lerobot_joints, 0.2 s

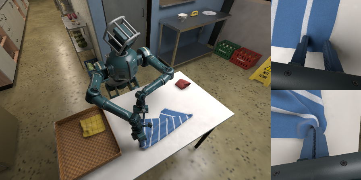R joints 105 26 -120 69 -85 57 134, 655 -191 835, 39 -1 -92, 92 0 39, 2. L joints 91 6 -97 89 71 -70 58, 488 -94 816, 35 -19 -92, -49 -87 0, 28. Torso joints 265. Base. Camera 932 -361 1700, -61 32 -72, 50 87 -4
{"right_j1.pos": 104.6, "right_j2.pos": 25.6, "right_j3.pos": -119.7, "right_j4.pos": 68.6, "right_j5.pos": -84.9, "right_j6.pos": 56.8, "right_j7.pos": 133.7, "right_grip.pos": 2, "left_j1.pos": 91.1, "left_j2.pos": 5.6, "left_j3.pos": -97.1, "left_j4.pos": 88.8, "left_j5.pos": 71.3, "left_j6.pos": -70.0, "left_j7.pos": 58.2, "left_grip.pos": 26, "t1.pos": 264.5, "forward.pos": 0.0, "left.pos": 0.0, "turn_left.pos": 0.0}

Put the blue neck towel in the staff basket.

{"right_j1.pos": 104.5, "right_j2.pos": 25.5, "right_j3.pos": -119.7, "right_j4.pos": 68.4, "right_j5.pos": -84.9, "right_j6.pos": 56.8, "right_j7.pos": 133.6, "right_grip.pos": 0, "left_j1.pos": 90.8, "left_j2.pos": 6.1, "left_j3.pos": -97.4, "left_j4.pos": 88.6, "left_j5.pos": 71.3, "left_j6.pos": -69.9, "left_j7.pos": 57.4, "left_grip.pos": 17, "t1.pos": 264.2, "forward.pos": 0.0, "left.pos": -0.1, "turn_left.pos": 0.0}
